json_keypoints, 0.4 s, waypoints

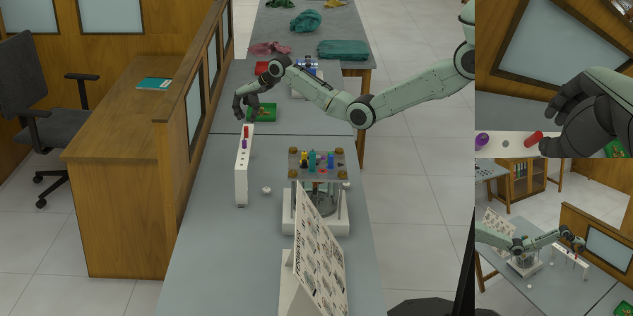R 688 -503 237, 5 -5 -100, 76 -65 6, 29, tips 19 32 149, 31 80 150, 8 80 150, -13 49 79. Base. Camera 876 1443 1151, -7 -87 -49, -100 9 -3
{"arm": {"points": [682.5, -497.8, 357.0, 669.5, -487.3, 235.7, 706.5, -519.1, 238.8], "thumb": [19.3, 32.1, 148.5], "index": [30.9, 80.1, 149.9], "middle": [8.1, 80.0, 149.9], "ring": [-13.4, 48.6, 79.5]}, "base": [0.0, 0.0, 0.000]}

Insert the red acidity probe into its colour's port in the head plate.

{"arm": {"points": [682.4, -497.6, 317.2, 670.3, -487.9, 195.9, 705.8, -518.4, 199.0], "thumb": [19.3, 34.1, 148.5], "index": [30.9, 79.1, 149.9], "middle": [8.1, 79.0, 149.9], "ring": [-13.3, 48.7, 78.8]}}
